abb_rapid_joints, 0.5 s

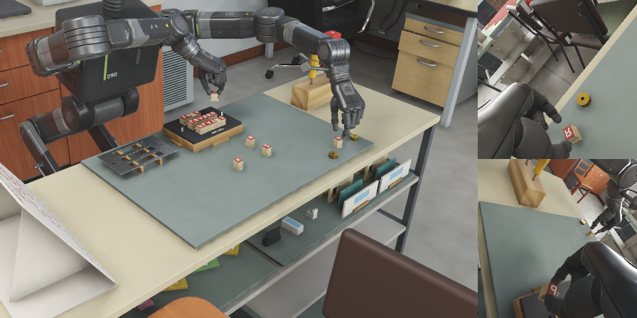R joints 131 10 -95 117 73 -60 73, 401 131 109, 5 6 -100, 70 71 8, 6, tips 15 32 124, 17 60 126, 7 45 63, -10 42 57, -22 41 51. L joints 114 37 -98 53 101 -55 -6, 747 295 63, 1 0 -100, -94 34 -1, 15, tips 15 -26 124, 15 -68 125, 6 -43 74, -10 -41 66, -22 -39 59. Torso joints 125. Base. Camera 1498 -897 793, -59 62 -52, 70 71 4
T_ROB_R: MoveAbsJ [131.4,10.1,-95.1,117.2,72.7,-60.1,73.5], vmax, fine, tool0;
T_ROB_R: g_MoveTo 6.1;
T_ROB_R: Set_thumb [15.2,31.7,124.0];
T_ROB_R: Set_index [16.8,60.2,125.5];
T_ROB_R: Set_middle [6.7,45.3,63.1];
T_ROB_R: Set_ring [-9.8,41.8,56.7];
T_ROB_R: Set_little [-21.8,41.3,51.4];
T_ROB_L: MoveAbsJ [114.1,37.2,-98.4,53.1,101.0,-54.7,-5.8], vmax, fine, tool0;
T_ROB_L: g_MoveTo 14.9;
T_ROB_L: Set_thumb [14.7,-25.7,123.8];
T_ROB_L: Set_index [15.0,-68.0,125.4];
T_ROB_L: Set_middle [6.3,-43.3,73.7];
T_ROB_L: Set_ring [-9.9,-40.7,66.0];
T_ROB_L: Set_little [-21.7,-39.3,59.1];
Set_torso [124.6];
Set_base [0.0,0.0,0.0];

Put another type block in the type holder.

T_ROB_R: MoveAbsJ [138.5,2.4,-97.4,120.4,75.0,-86.4,116.3], vmax, fine, tool0;
T_ROB_R: g_MoveTo 0.0;
T_ROB_R: Set_thumb [16.5,46.1,119.3];
T_ROB_R: Set_index [18.5,45.2,120.3];
T_ROB_R: Set_middle [6.7,45.3,63.0];
T_ROB_R: Set_ring [-9.8,42.3,56.2];
T_ROB_R: Set_little [-21.3,40.9,51.8];
T_ROB_L: MoveAbsJ [114.1,37.1,-98.4,53.0,101.0,-54.7,-5.8], vmax, fine, tool0;
T_ROB_L: g_MoveTo 14.8;
T_ROB_L: Set_thumb [14.9,-25.9,123.9];
T_ROB_L: Set_index [14.5,-67.0,125.1];
T_ROB_L: Set_middle [6.2,-43.4,74.0];
T_ROB_L: Set_ring [-9.9,-40.8,65.5];
T_ROB_L: Set_little [-21.4,-39.4,58.3];
Set_base [0.1,-0.1,0.0];
